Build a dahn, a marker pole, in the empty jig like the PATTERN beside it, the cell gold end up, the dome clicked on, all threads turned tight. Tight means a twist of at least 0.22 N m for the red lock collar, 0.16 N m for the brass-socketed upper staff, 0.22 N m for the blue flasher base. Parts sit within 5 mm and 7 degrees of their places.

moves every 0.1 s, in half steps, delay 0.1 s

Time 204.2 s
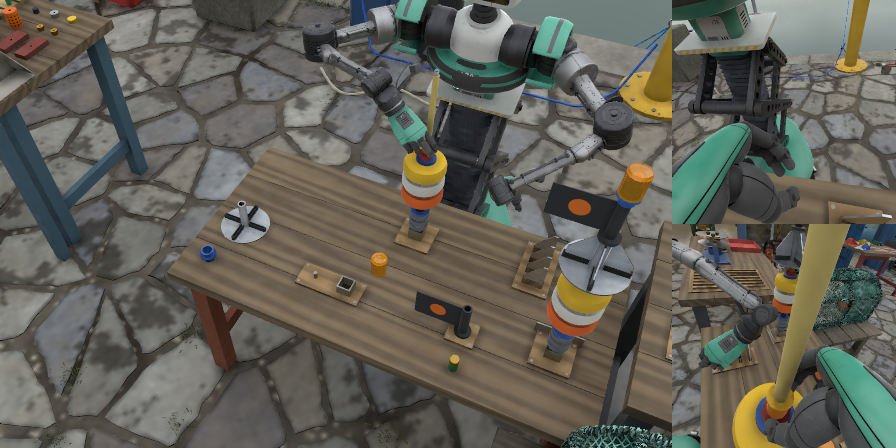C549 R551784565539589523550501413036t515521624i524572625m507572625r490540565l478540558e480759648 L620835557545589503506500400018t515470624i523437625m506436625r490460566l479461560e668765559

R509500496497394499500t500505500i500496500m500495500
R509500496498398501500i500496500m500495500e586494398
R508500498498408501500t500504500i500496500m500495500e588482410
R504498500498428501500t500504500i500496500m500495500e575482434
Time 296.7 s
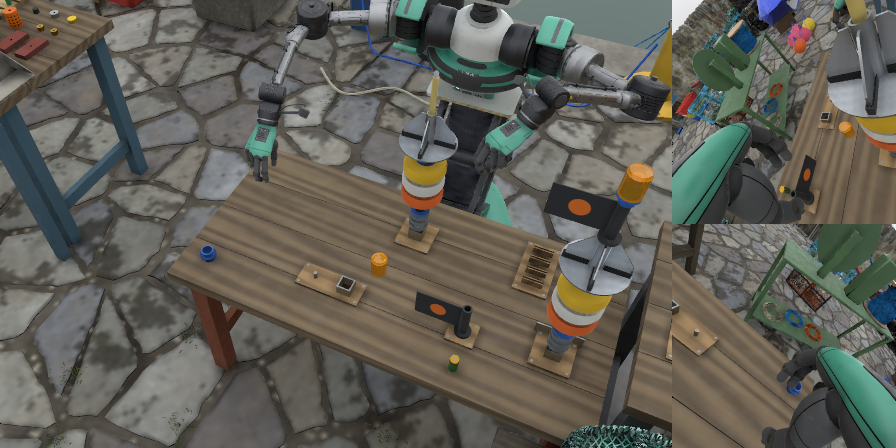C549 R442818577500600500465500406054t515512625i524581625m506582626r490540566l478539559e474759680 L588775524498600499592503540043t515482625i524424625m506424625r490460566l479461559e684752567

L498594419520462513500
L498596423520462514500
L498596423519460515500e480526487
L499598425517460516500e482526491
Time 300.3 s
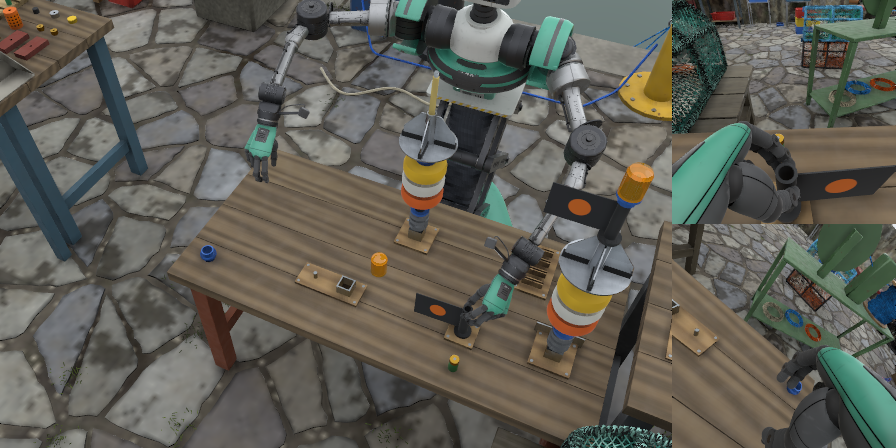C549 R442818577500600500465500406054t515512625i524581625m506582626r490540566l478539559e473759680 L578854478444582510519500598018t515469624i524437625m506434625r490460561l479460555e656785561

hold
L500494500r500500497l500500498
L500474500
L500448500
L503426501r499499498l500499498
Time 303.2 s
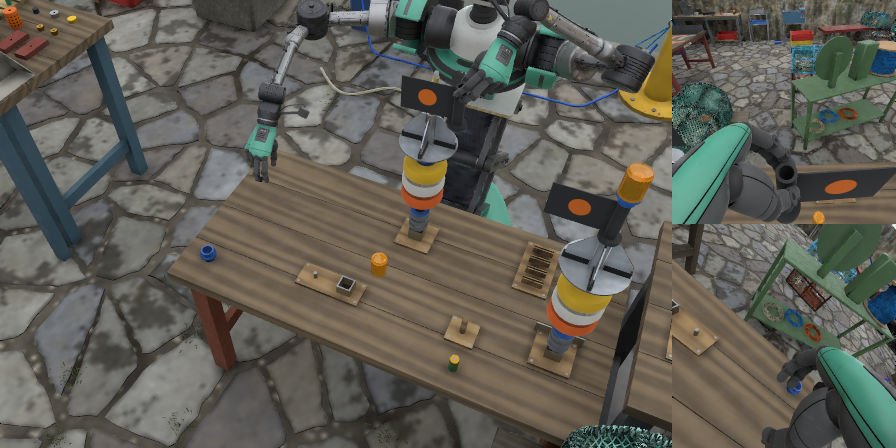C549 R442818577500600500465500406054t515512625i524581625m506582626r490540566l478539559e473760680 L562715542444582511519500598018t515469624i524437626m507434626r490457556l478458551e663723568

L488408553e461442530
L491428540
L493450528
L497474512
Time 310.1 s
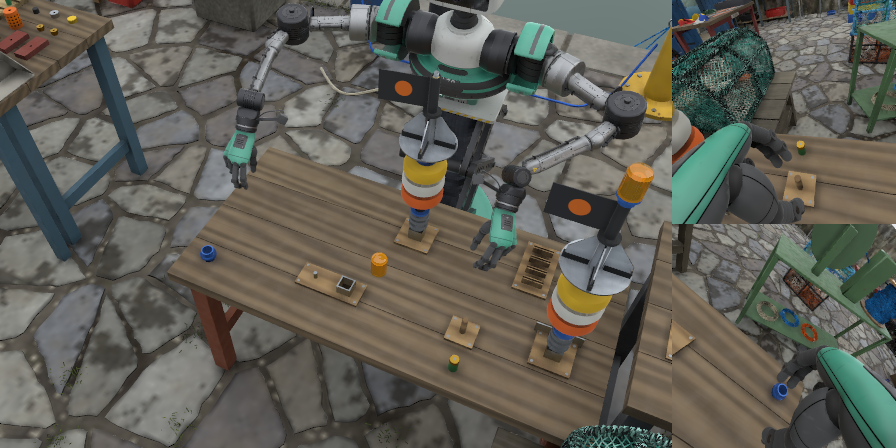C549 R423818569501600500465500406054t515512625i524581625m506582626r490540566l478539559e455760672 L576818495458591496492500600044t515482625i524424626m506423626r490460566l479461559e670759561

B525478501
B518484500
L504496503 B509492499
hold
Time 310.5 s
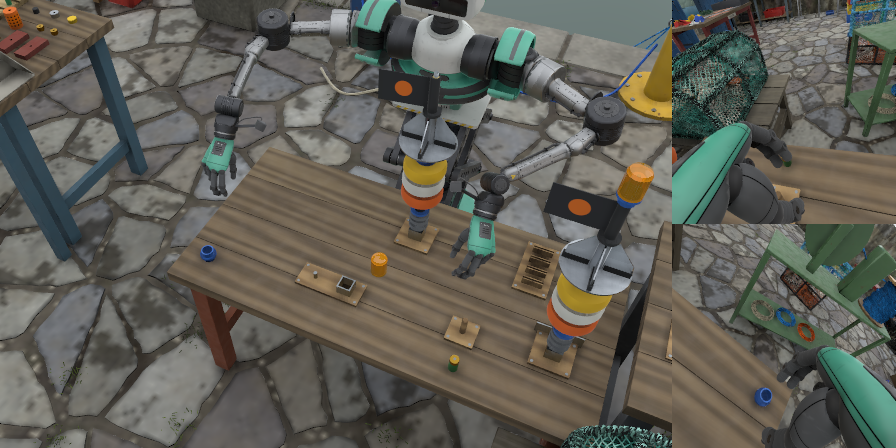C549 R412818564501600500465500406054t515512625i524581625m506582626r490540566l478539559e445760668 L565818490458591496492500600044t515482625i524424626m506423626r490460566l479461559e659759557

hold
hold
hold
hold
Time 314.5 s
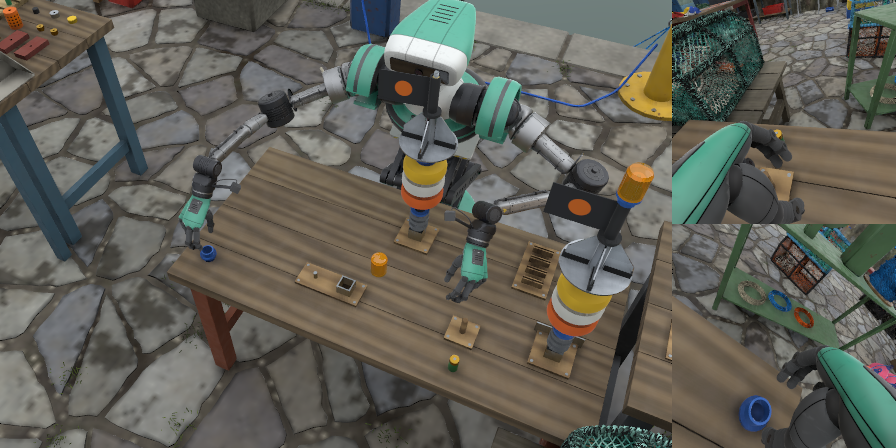C549 R392856546500600501457501410054t515512625i524581625m506582626r490540566l478539559e444813641 L566845491458591496492501600044t515482625i524424626m506423626r490460566l479461559e662810555

hold
R500520500
R499542503t500503500i500497500m500497500
R499554503t500505500i500495500m500495500
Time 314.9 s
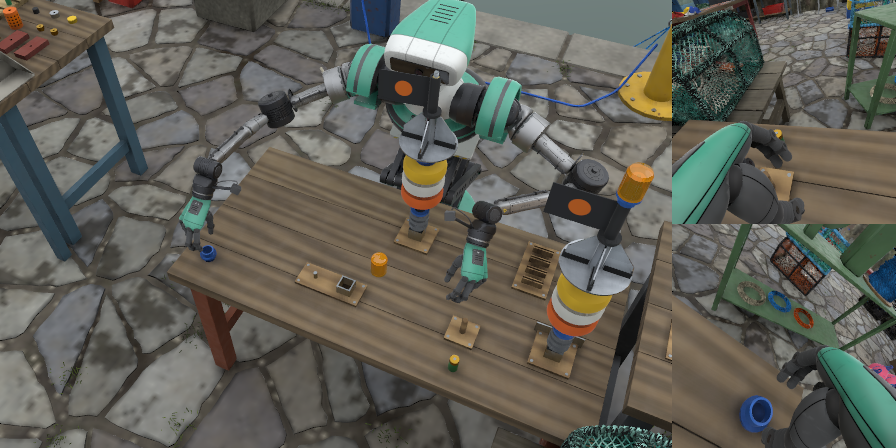C549 R392860546500600501457500410053t515513625i524580625m506581626r490540566l478539559e444815641 L566845491458591496492501600044t515482625i524424626m506423626r490460566l479461559e662810555

R500550500i500495500m500495500
R500542500t500505500i500495500m500495500
R501530502t500505500i500495500m500495500
R501516502i500495500m500495500
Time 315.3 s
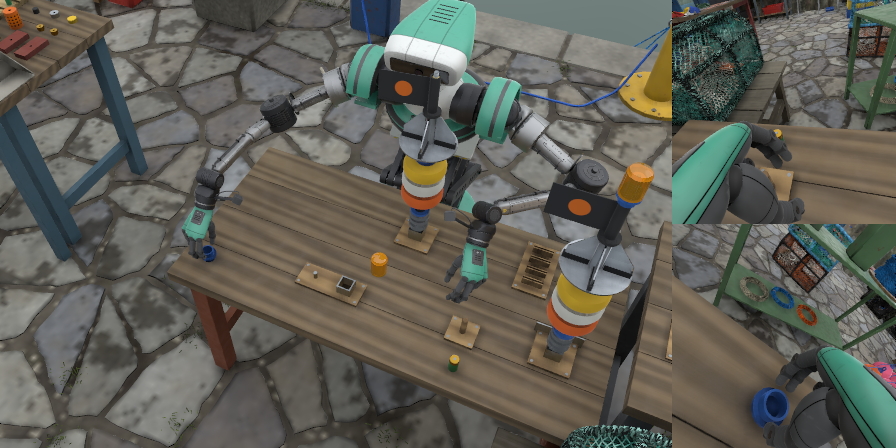C549 R392869547500600500457500410042t515518625i524575625m506575626r490540566l478539559e445817640 L566845491458591496492501600044t515482625i524424626m506423626r490460566l479461559e662810555

R500506500t500505500i500495500m500494500
Rt500505500i500494500m500494500
Rt500505500i500494500m500494500
Rt500501500i500499500m500499500
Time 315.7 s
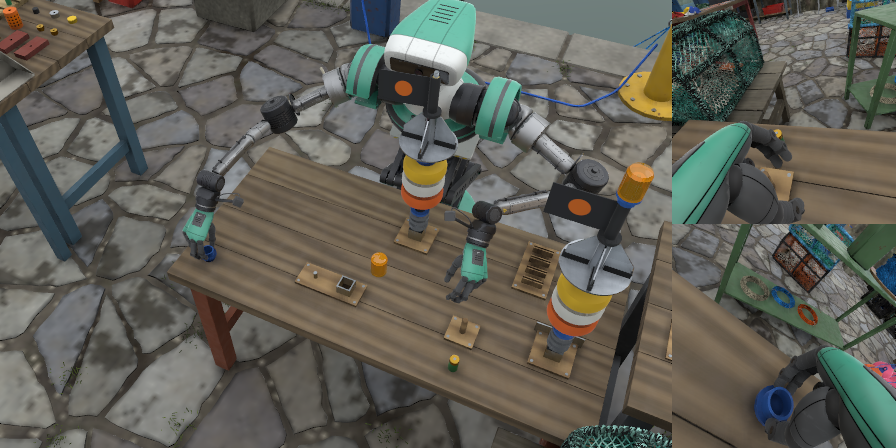C549 R392870546500600500457500410032t515522625i524569626m506569626r490540566l478539559e446818640 L566845491458591496492501600044t515482625i524424626m506423626r490460566l479461559e662810555

Rt501510498i499496499m500497498r500500499
Rt502519495i498493498m500493497r500500497l501500497
Rt502524493i498489497m500490496
Rr500500497
Rt501519495r500500497l501500498
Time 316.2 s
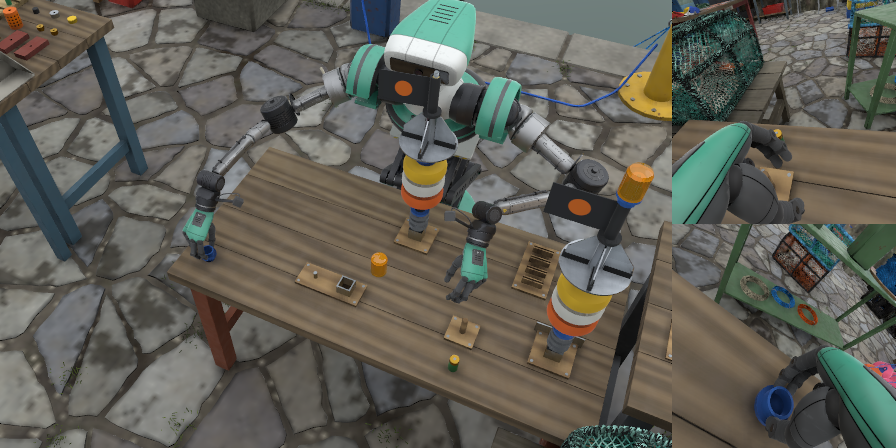C549 R392870546500600500457500410030t515524624i524569626m506568625r490540564l479540557e446818640 L566845491458591496492501600044t515482625i524424626m506423626r490460566l479461559e662810555

Rt501515496i499490497m500491497l501500498
Rr500500497l500500498
Rr500500497l500500498
Rt501517496i499491498m500493498l500500498
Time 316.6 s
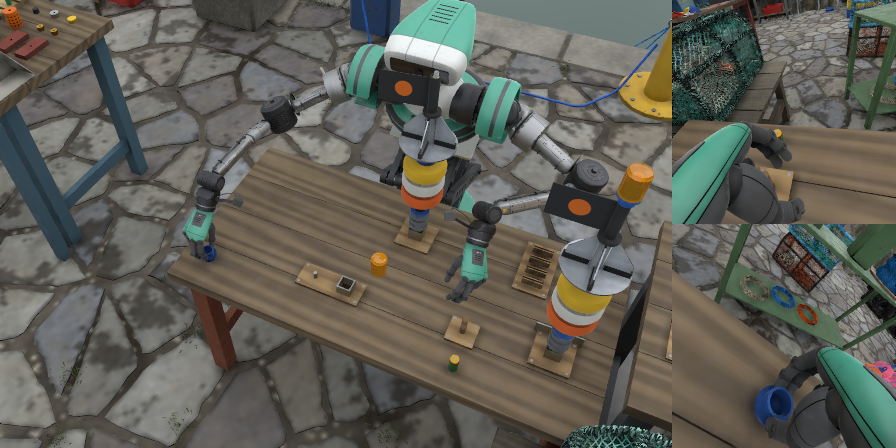C549 R392870547500600500457500410030t515523624i524568625m506567625r490540560l479540554e446818640 L566845491458591496492501600044t515482625i524424626m506423626r490460566l479461559e662810555

R501494502
R503474501r500501498l500501498
R509452500500498500500
R535436499500490500500e487476524
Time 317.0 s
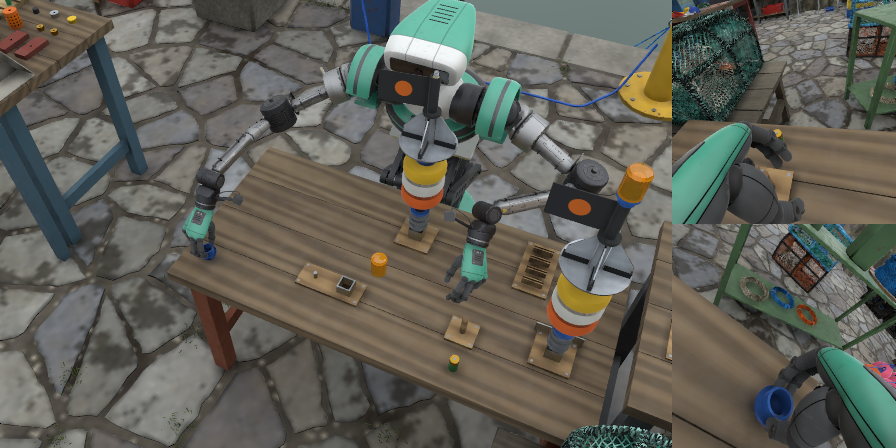C549 R393865546500600500457500410030t515523624i524568625m506568625r490540557l478540552e445817641 L566845491458591496492501600044t515482625i524424626m506423626r490460566l479461559e662810555

R562428499499480498500
R580428501499472498500t502518496m500492497r499501499l500501499
R589428501500470500500t502520495i499490498m500491497
R593430499500470500500t502522494i498489497m500490496r500502499
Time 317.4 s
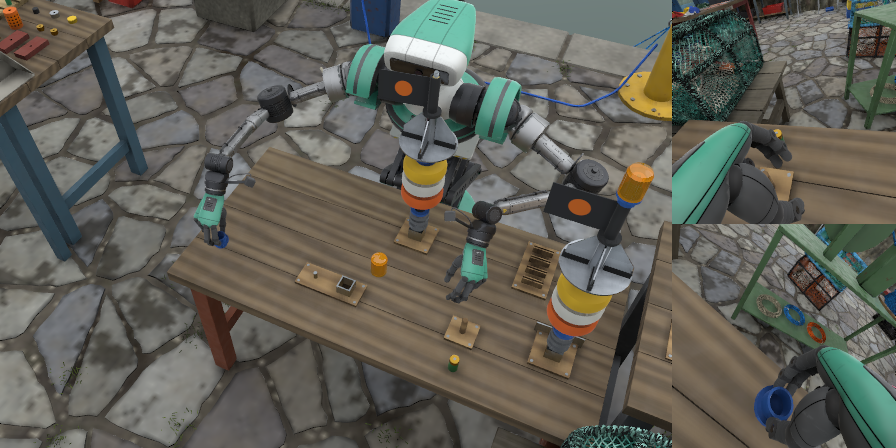C549 R409850546499600500474500403030t515524624i524568626m506568625r490541556l478541551e442812648 L566845491458591496492501600044t515482625i524424626m506423626r490460566l479461559e662810555

R595430498499468498500t502523494i498488497m499489496
R595428498499468498500
R593428499502468499500
R593428499502468499500
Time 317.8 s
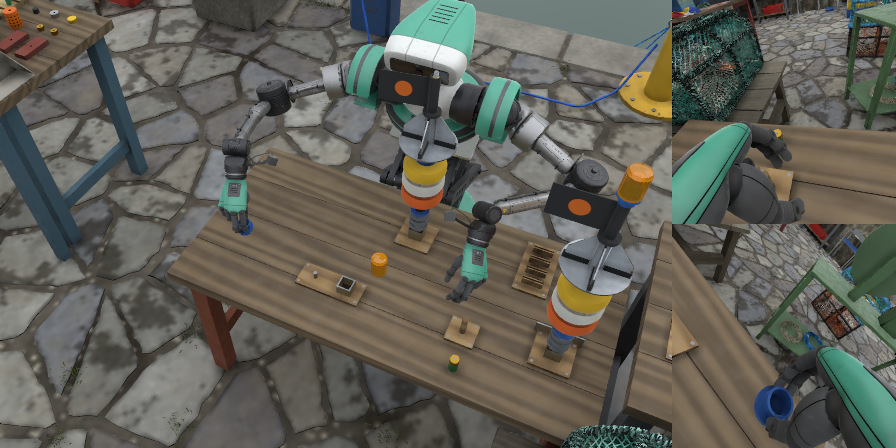C549 R426837546499600499494499400029t515524624i524568626m506567625r490543556l478542551e442810650 L566845491458591496492501600044t515482625i524424626m506423626r490460566l479461559e662810555

R592428497499470498500
R588434497499472498500e499484480
R580440499501474497500
R562454499502478499500t502520495i499489497m500492497
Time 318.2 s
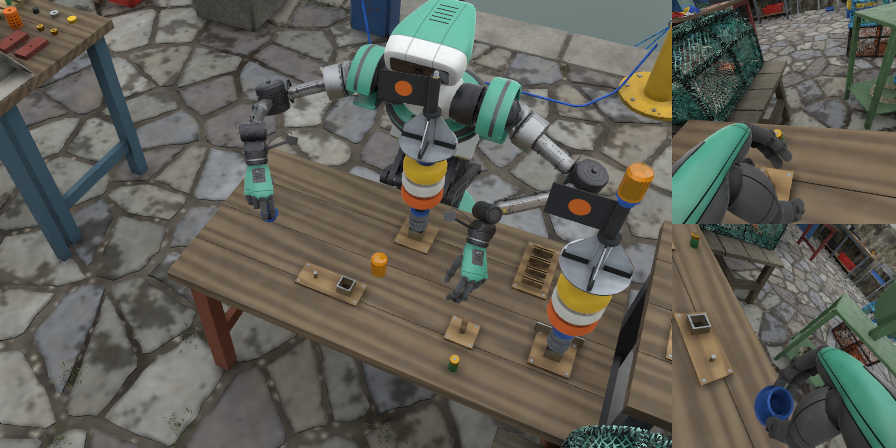C549 R447821546500600500518500402029t515524624i524568626m506567625r490543556l478542551e441806646 L566845491458591496492501600044t515482625i524424626m506423626r490460566l479461559e662810555

R542468499500486500500t501517496i499490498 L500500500
R521484498499492498500t501516496i499491498m500493498
hold
R501500502
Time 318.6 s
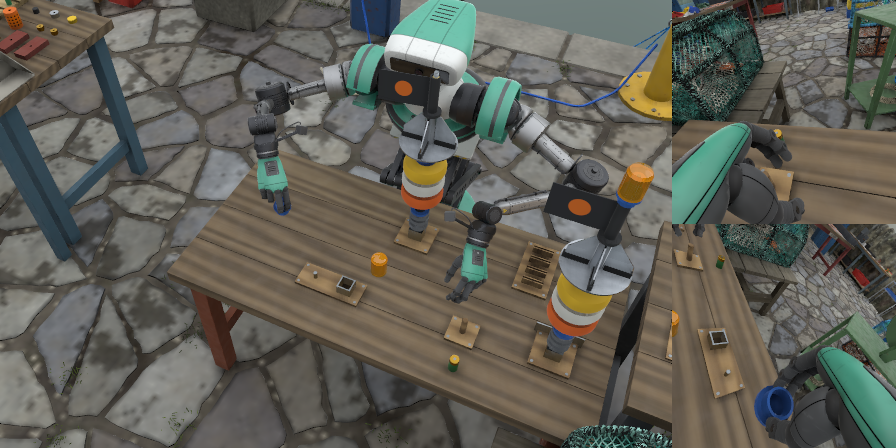C549 R453817545500600500525500403029t515524624i524568626m506568625r490543556l478542551e442806643 L566845491458591496492500600044t515482625i524424626m506423626r490460566l479461559e662810555

hold
R500498500
R500488500 L501488502
R501474502e507488496 L501474502498500501500e496494506
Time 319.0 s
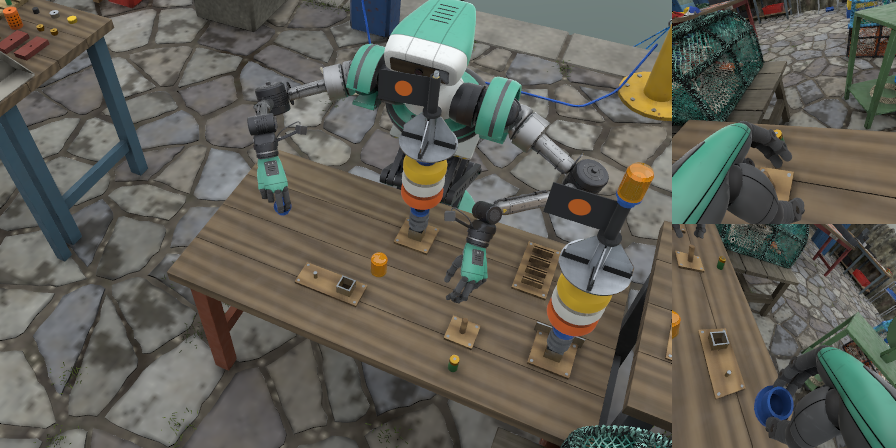C549 R453817546500600500525500403029t515524624i524568626m506568625r490543556l478542551e442806643 L566844491458591496492500600044t515482625i524424626m506423626r490460566l479461559e662810555

R502460504498500501500e513474498 L500460500e493486512
R502448504e516462501 L503448501e491474513
R502446504e518460496 L502446504e490474512
R500448500e515458495 L500446500e490472512
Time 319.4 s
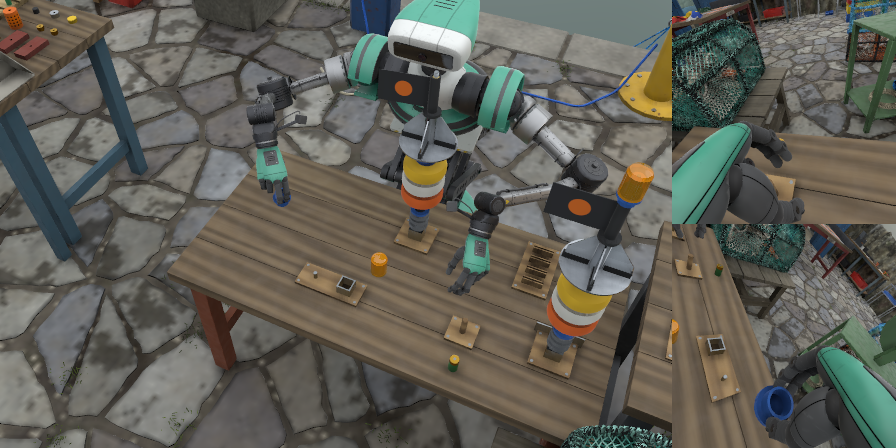C549 R453807546500600499525499403029t515524624i524568626m506568625r490543556l478542551e444801642 L566835491457590495492501600044t515482625i524424626m506423626r490460566l479461559e661807556

R500454500e515458499 L499454498500500500500e490470512
R500460500e514460502 L500460500e493470512
R500462500499502503500e512460503 L499462503e493470512
R500464500e514462502 L500462500e492470511
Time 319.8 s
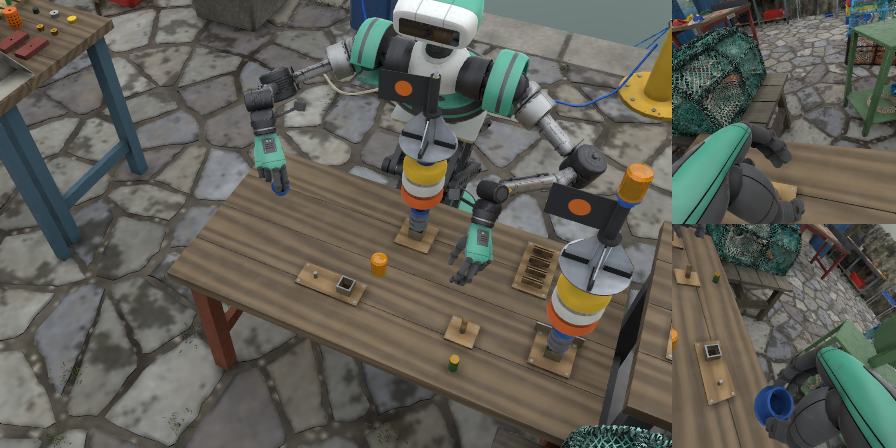C549 R453797546500600499525499403029t515524624i524568626m506568625r490543556l478542551e447791642 L566824491457590495492501600044t515482625i524424626m506423626r490460566l479461559e658800559

R500460500500500500500e513460500 L500460500e490470512
R500462500e514458502 L500464500e493468512
R500462500e513458500 L500464500e490468512
R500462500e513458500 L500460500e490470512
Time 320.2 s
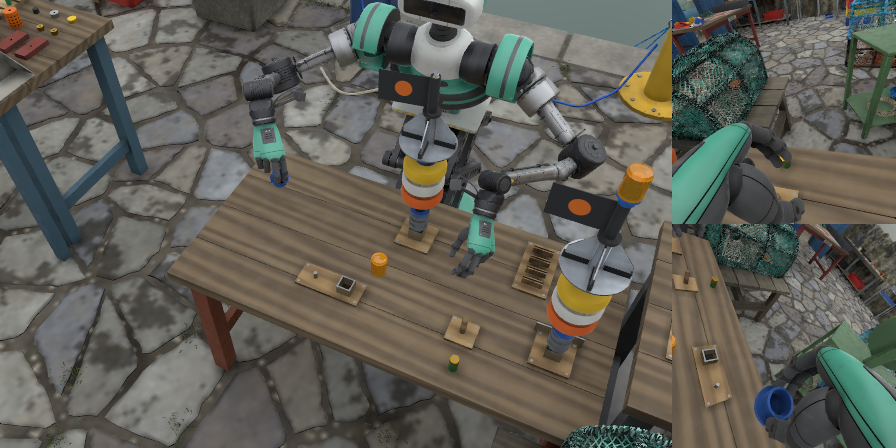C549 R453789546500600499524499403029t515524624i524568626m506568625r490543556l478542551e450782642 L566816491457590495492501600044t515482625i524424626m506423626r490460566l479461559e657793561

R500462500e513460500 L500462500e490472512
R500464500e515462499 L498464501e488472512
R500464500e516460497 L500464500e486472513
R502466499e516460497 L500464500e486472513
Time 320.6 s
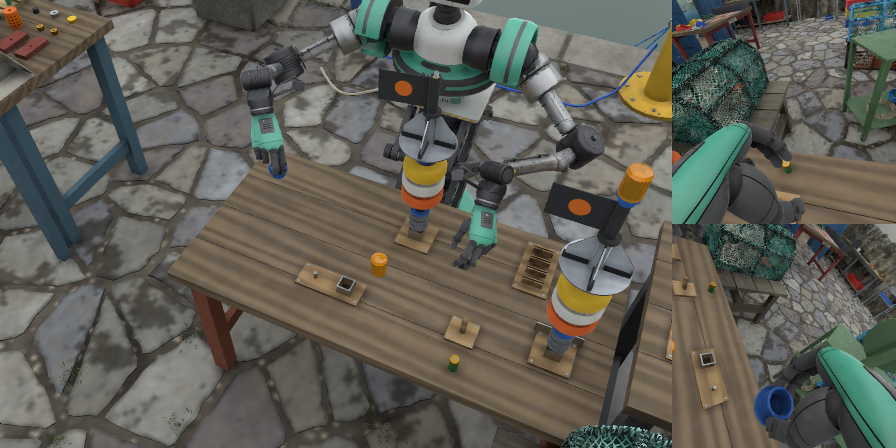C549 R453781546500600499524499403029t515524624i524568626m506568625r490543556l478542551e453774642 L566808491457590496492501600044t515482625i524424626m506423626r490460566l479461559e654787564

R500474500502500499500e515464499 L500474500502500499500e485476514
R499488498e512482497 L500488500e486494511
R499500498e507498496 L500498500e490508507
Re503506496
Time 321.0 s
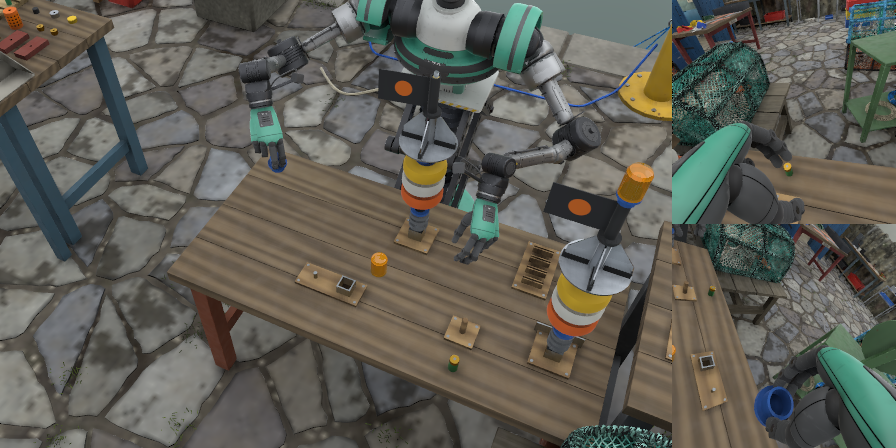C549 R453777546500600500525500403029t515524624i524568626m506568625r490543556l478542551e457767641 L566804491458591497492500600044t515482625i524424626m506423626r490460566l479461559e651783567

L499496498
hold
L501496502
R508490503500498500500
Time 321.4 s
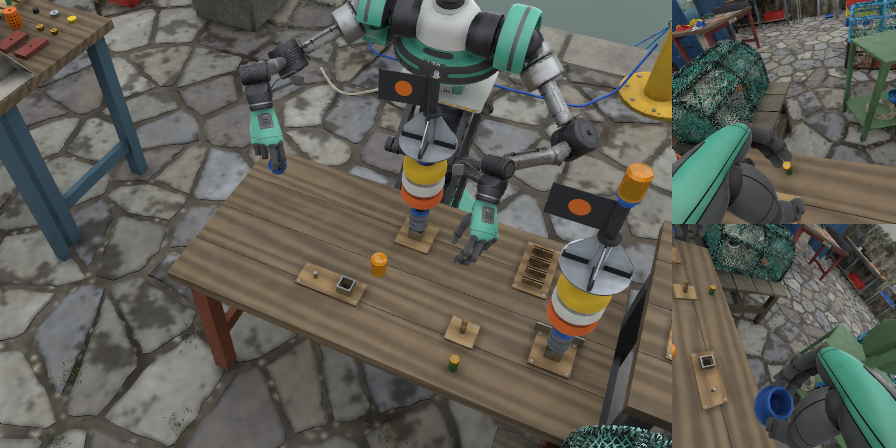C549 R453777545500600500524500403029t515524624i524568626m506568625r490543556l478542551e457767641 L566804491458590496492500600044t515482625i524424626m506423626r490460566l479461559e651784567

R526478503500494500500
R549462505500486500500
R572444507500480500500
R589432510500476500500
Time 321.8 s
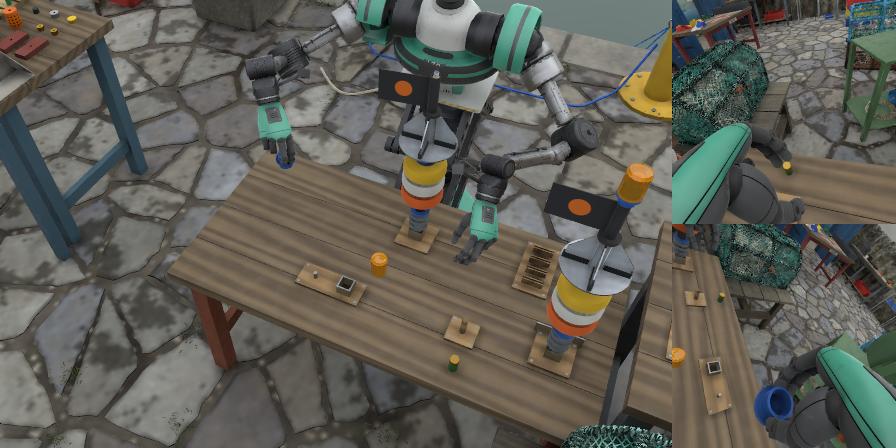C549 R460772546500600500531500405029t515524624i524568626m506568625r490543556l478542551e457767640 L566804491458591496492500600044t515482625i524424626m506423626r490460566l479461559e651784567

R598428510500474500500
R600428509500474500500t502518495i498489497m500492497
R600428509500474500500t502521495i498488497m500491497
R600428509502472499500t501516496i499490497m500493497
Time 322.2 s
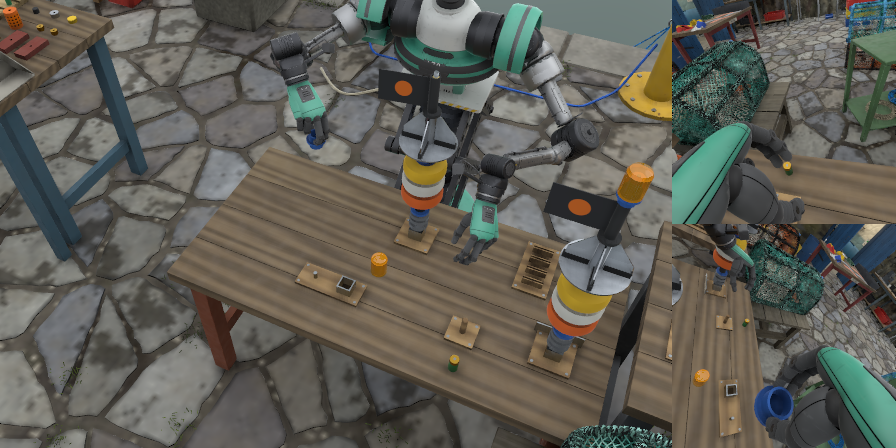C549 R481757548499600500549500413029t515524624i524568626m506568625r490543556l478542551e460762632 L566804491458591496492500600044t515482625i524424626m506423626r490460566l479461559e651784567

R599428512502472499500
R599426512499474498500m500493498e525452456
R600426509499474498500e524440462
R600428509500474500500t502519496m500492498e532438460
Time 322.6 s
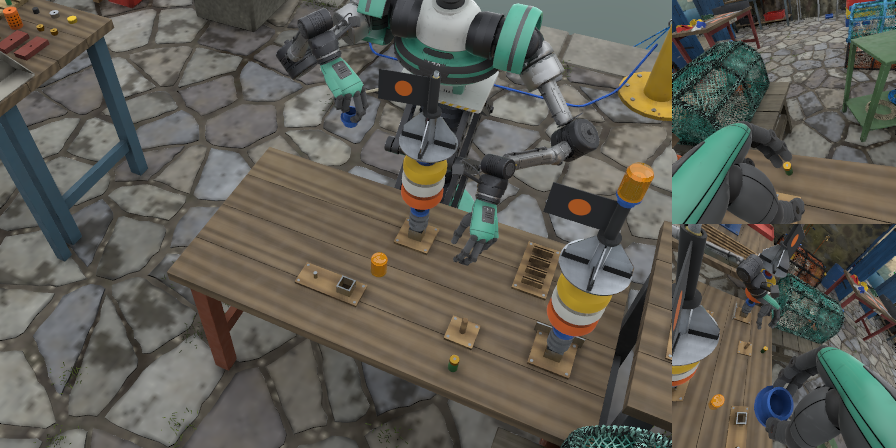C549 R503741550500600500565500424030t515523624i524568625m506567625r490543556l478542551e465754622 L566804491458591496492500600044t515482625i524424626m506423626r490460566l479461559e651784567

R598428510500472500500t502518496m500493498e535430463
R599428512499472498500t502517497e541432465
R599428512499474498500t502519495i498490497m500492497
R598430510500474500500t502517496i498491498m500493498e555430471
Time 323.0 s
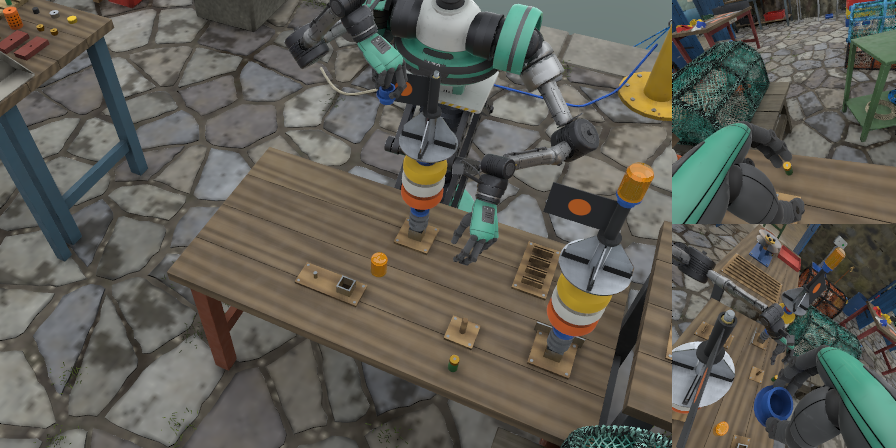C549 R525726552500600500580500439030t515523625i524568625m506567626r490543556l478542551e473739614 L566804491458591496492500600044t515482625i524424626m506423626r490460566l479461559e651784567

R593434508500476500500e548418485
R580442510499480498500t502519495i498490497m500492497e539422499 Le500500500
R559458507499484498500t502521495i498488497m500491497e530442503
R536472505499490498500t502523493i498487496m500490496e521458503
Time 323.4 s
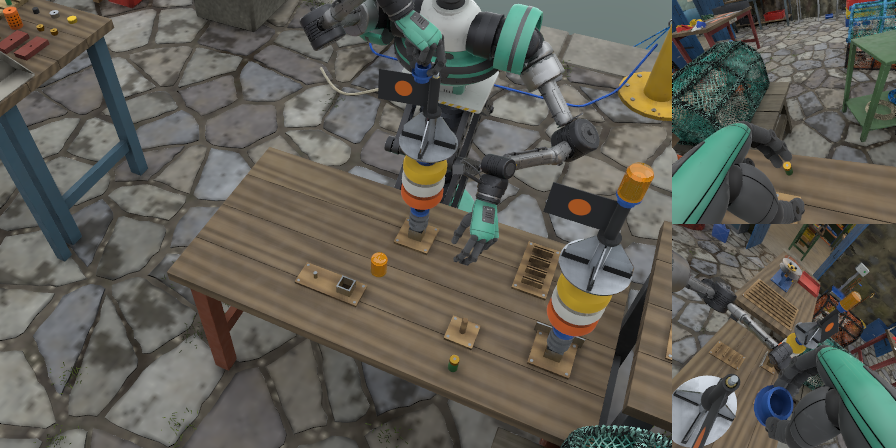C549 R545712554499600500589501455029t515524625i524568625m506567626r490543556l478542551e485720610 L566804491458590496492500600044t515482625i524424626m506423626r490460566l479461559e651784567

R514486502t502521495i499488497m500491497
R503496501t501516496i499490497m500493497
hold
Rm500493498
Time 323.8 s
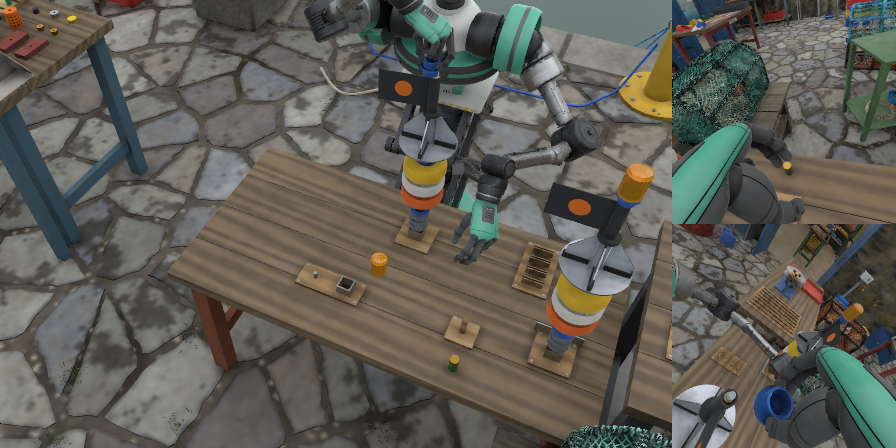C549 R547710554500600500590500456029t515523625i524568625m506567625r490543556l478542551e487718610 L566804491458590496492500600044t515482625i524424626m506423626r490460566l479461559e651784567

R504500507i499491498
R511506523e480498514
R519510540e472494520
R520514546t502518495
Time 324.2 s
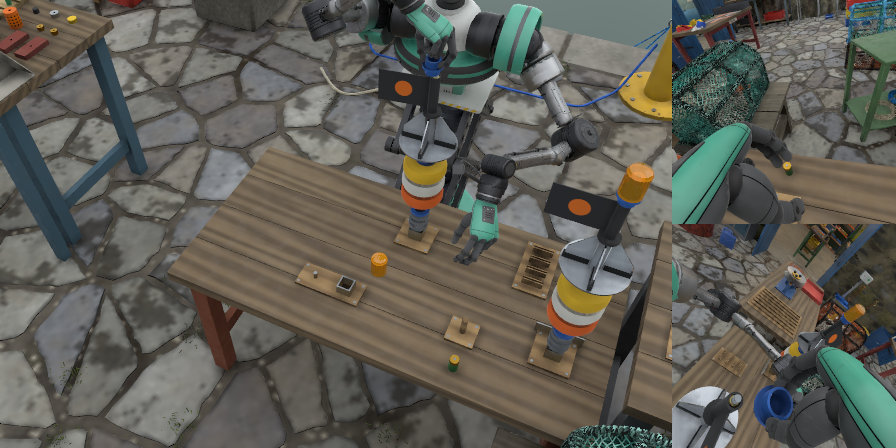C549 R549712559500600500590500456030t515523625i524568625m507568626r490543556l478542551e483717613 L566804491458590496492500600044t515482625i524424626m506423626r490460566l479461559e651784567

R518516540t502517496
R511518523
R506520508
R501524502
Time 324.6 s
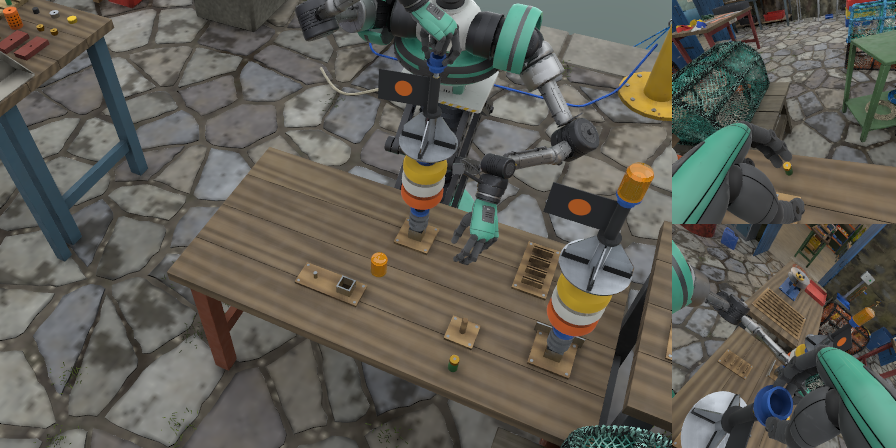C549 R552716564500600500590500456030t515524624i524568626m507568626r490543556l478542551e480720614 L566804491458590496492500600044t515482625i524424626m506423626r490460566l479461559e651784567

R500522500
hold
hold
Rt501516496
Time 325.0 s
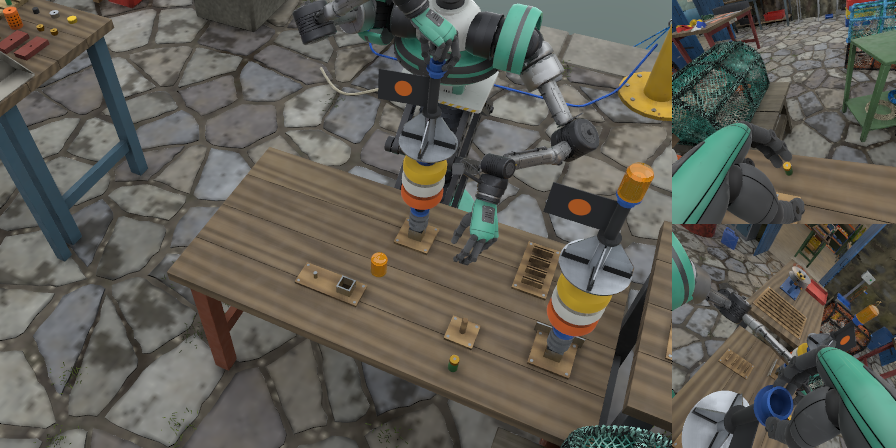C549 R552718564500600500590500456030t515524624i524568626m507568626r490543556l478542551e479722614 L566804491458590496492501600044t515482625i524424626m506423626r490460566l479461559e651784567

hold
hold
Rt501517496i498490497m499492497
Rt502520495i498489497m499491497
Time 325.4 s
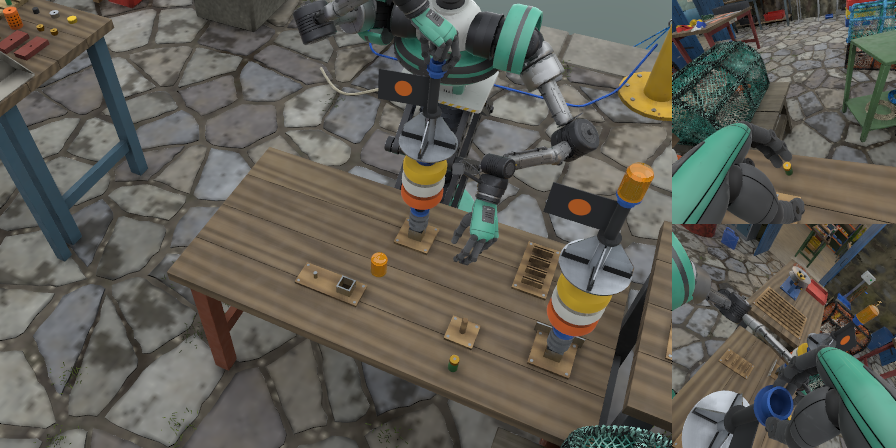C549 R552718564500600500590500456030t515523624i524568626m507568626r490543556l478542551e479722614 L566804491458590496492500600044t515482625i524424626m506423626r490460566l479461559e651784567

Rt501516496i498490497m500493497
hold
R500500500500508500500i499491498
R498500501500538500500t502515497i499492498m500494498
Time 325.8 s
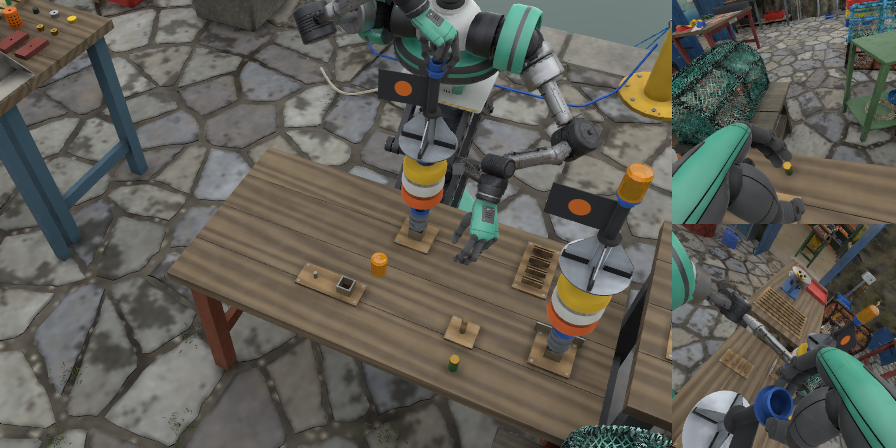C549 R552718564500600500589500454030t515523624i524568625m507567625r490543556l478542551e478722614 L566804491458590496492500600044t515482625i524424626m506423626r490460566l479461559e651784567

R498500501500568500500
R499500503500588500500e484454537
R501500502500596500500
R500502500498600501500t502514497
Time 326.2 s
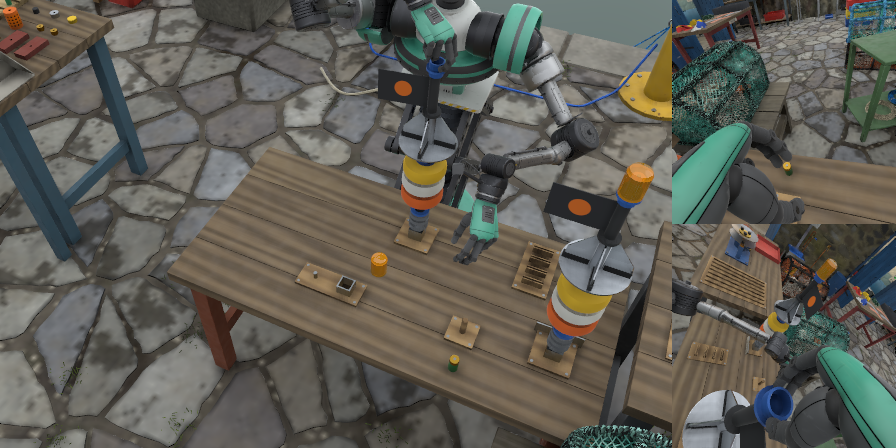C549 R551719565500600500548500412030t515523624i524568625m507568625r490543556l478542551e476713621 L566804491458590496492501600044t515482625i524424626m506423626r490460566l479461559e651783567

R500502500501602502500t502516497
R500502500501602502500t502518496i498491498m499493498e553432512
R502502499500602500500t503519495i498490497m499492497e566426517
R503502501500602500500e583412533
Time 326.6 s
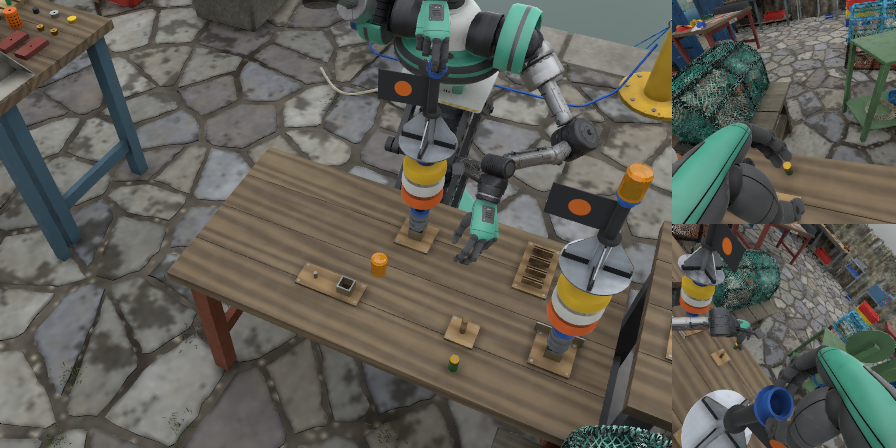C549 R551719564500600500474500403030t515523624i524568625m506567625r490543556l478542551e486699624 L566804491458590496492500600044t515482625i524424626m506423626r490460566l479461559e651784567

R501502502501604502500e602412539
R500502500501604502500m500493498e605440520
R500502500500598500500
R502502499500588500500e590486494
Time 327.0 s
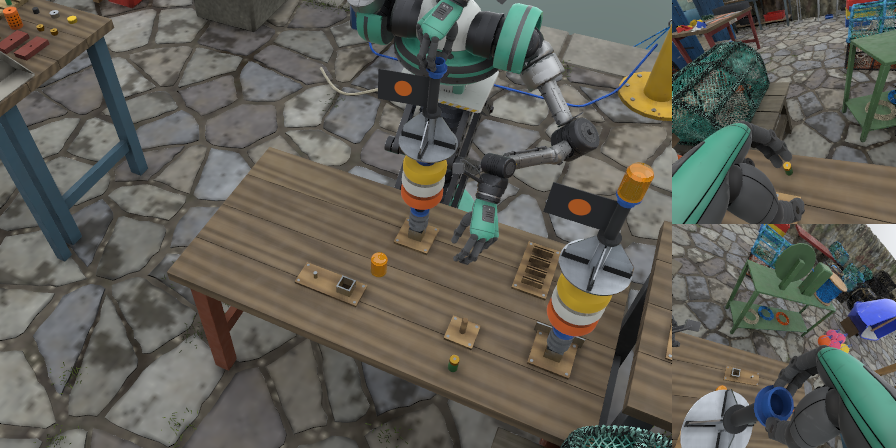C549 R551718565500600500419500441029t515523624i524568625m506567625r490543556l478542551e502687629 L566804491458590496492501600044t515482625i524424626m506423626r490460566l479461559e651784567

R499502498501572502500t501512498i499493499m500495499e588482511
R500502500501542502500t500503500i500498500m500499500e558486514
R501502502500506500500t500499500i500501500m500501500
R500502500499462498500t501499500i500502500m500501500e456506497
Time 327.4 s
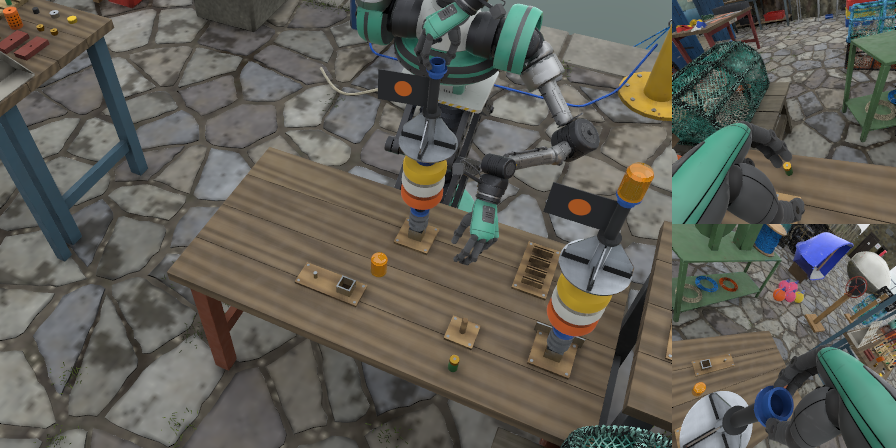C549 R552718565499600501402499479032t514522625i524568625m506568625r490543556l478542551e518683630 L566804491457590496492501600044t515482625i524424626m506423626r490460566l479461559e651784567

R500502500499428498500t501499500i500502500m500502500
R499500498501408497500t500498500i500502500m500503500
R502498499502400499500t500494500i500507500m500510501r500499502l500499501
R503498501499398498500t500491500i500510500m500515500r500497503l501497503
